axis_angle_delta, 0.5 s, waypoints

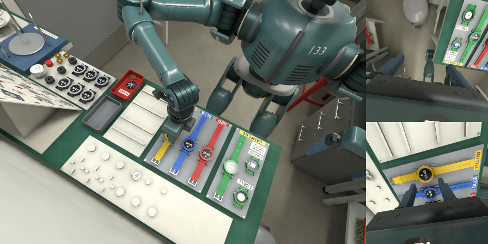R 437 -175 54, 0 -1 -100, -100 -3 0, 55. L 343 231 179, 0 0 -100, 0 -100 0, 110. Base. Camera 676 -68 622, -44 -17 -88, -51 85 9

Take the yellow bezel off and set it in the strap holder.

right position: 0.2 -1.7 -1.8; rotation: -0.49 -0.60 0.63 0.3
left position: 0.0 0.0 -0.1
base: 0.0 -0.1 0.0
